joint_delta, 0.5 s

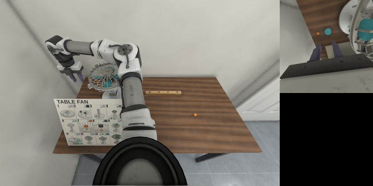R joints -1 101 -98 73 -76 86 73, 730 376 222, 0 0 -100, 0 -100 0, 36. Torso joints 678. Base. Head 0 52. Camera 246 0 703, 62 0 -78, 0 -100 0

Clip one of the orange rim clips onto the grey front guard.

R407405440408444424506500 E499499
